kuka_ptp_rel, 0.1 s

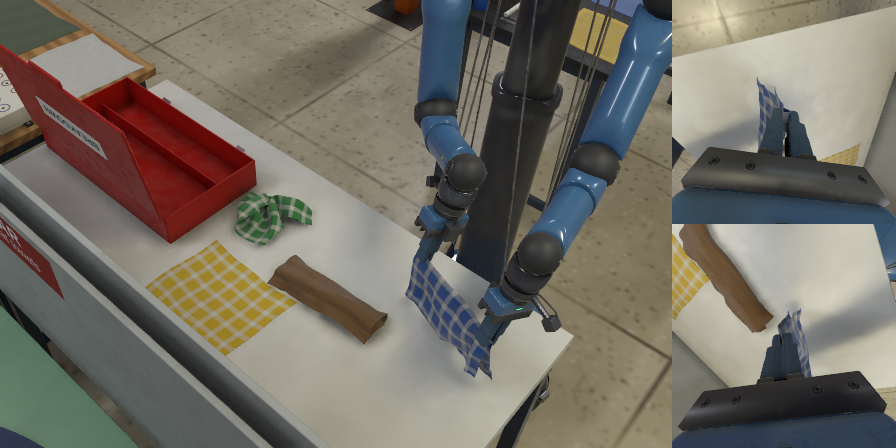R joints -22 4 109 -16 -106 -27, 467 -127 169, 20 -21 -96, -66 69 -29, 2. L joints -15 30 73 9 -88 -121, 638 35 172, 20 -21 -96, 66 -69 29, 11. Torso joints 826. Base. Camera 1490 -24 1305, -66 -20 -72, -31 95 3

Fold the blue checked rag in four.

R: PTP_REL {A1 -0.06, A2 0.05, A3 -1.21, A4 -0.62, A5 1.44, A6 -0.06}
R: GRIP(0.0)
L: PTP_REL {A1 0.22, A2 -0.11, A3 -1.05, A4 0.48, A5 1.76, A6 -0.15}
L: GRIP(5.6)
